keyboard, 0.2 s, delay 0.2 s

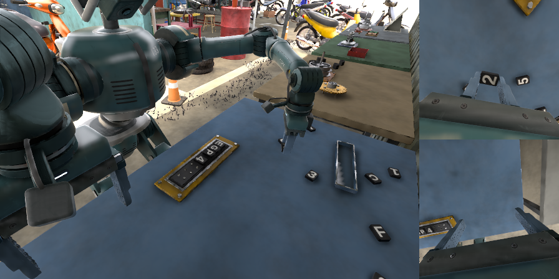R -156 257 156, 1 100 0, -61 1 -80, 110. L 247 398 520, 1 100 1, 20 -1 98, 38. Base. Camera 468, 2 59 81, 100 -3 0

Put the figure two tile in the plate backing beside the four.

L> a44 r2 s7 q10 x6
